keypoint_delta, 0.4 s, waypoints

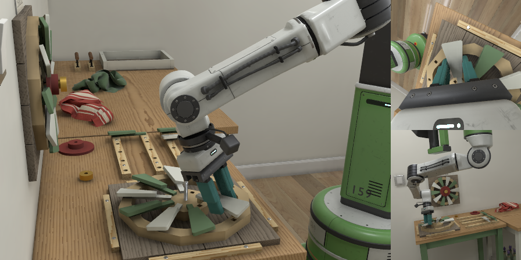R 61 419 781, 36 93 0, -61 24 -76, 32. Base. Camera 483, 1 33 94, 100 -2 0

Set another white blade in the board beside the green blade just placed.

R499502499488505486514496519 B500500500
